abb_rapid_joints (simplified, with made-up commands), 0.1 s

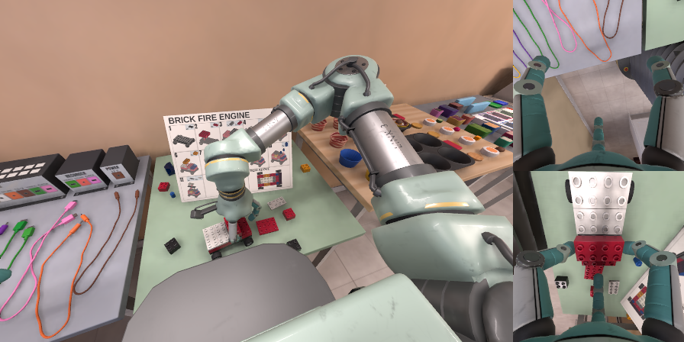R joints 106 19 -109 127 -110 85 -77, 347 -50 74, 1 -3 -100, 92 -38 2, 67, tips 0 -43 145, 38 23 146, -33 19 145. L joints 129 86 -95 131 -126 150 -87, 269 409 230, 0 0 -100, 25 -97 0, 142, tips 0 82 147, 71 -41 147, -71 -41 147. Torso joints 269. Base. Head -18 45. Camera 102 -23 527, 67 -22 -71, -31 -95 0
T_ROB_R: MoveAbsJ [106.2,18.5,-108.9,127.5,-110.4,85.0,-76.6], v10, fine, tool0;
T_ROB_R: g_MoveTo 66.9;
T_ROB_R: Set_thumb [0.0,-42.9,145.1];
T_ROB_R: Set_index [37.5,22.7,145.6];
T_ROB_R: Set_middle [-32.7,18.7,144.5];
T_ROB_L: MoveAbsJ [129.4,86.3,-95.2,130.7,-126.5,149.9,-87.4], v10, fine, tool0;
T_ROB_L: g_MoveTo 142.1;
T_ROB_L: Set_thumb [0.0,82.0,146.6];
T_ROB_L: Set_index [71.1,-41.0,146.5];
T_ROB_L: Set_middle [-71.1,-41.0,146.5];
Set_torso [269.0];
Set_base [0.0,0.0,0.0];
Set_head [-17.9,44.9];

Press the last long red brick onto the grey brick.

T_ROB_R: MoveAbsJ [105.8,18.3,-109.1,127.4,-110.8,84.8,-76.3], v20, fine, tool0;
T_ROB_R: g_MoveTo 52.0;
T_ROB_R: Set_thumb [0.0,-38.7,144.3];
T_ROB_R: Set_index [33.2,17.9,145.0];
T_ROB_R: Set_middle [-32.2,19.0,143.9];
Set_base [-0.1,0.0,0.0];
